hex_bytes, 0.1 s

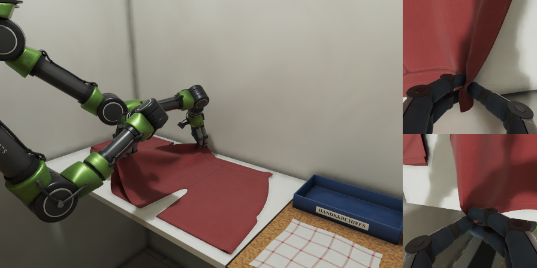R -278 426 996, -37 88 31, 68 48 -55, 0, tips 0 -5 141, 12 7 144, -12 5 144. L -11 521 1298, 18 98 0, -48 9 87, 0, tips 0 5 142, 12 -9 145, -12 -10 146. Base. Camera 588, 0 34 94, 100 1 0

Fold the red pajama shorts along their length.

7F381C7B58107FF7FFFFF8008008008008008008008008007E47D57CE7E880C801FFF8008008008008008008008117FD800800800
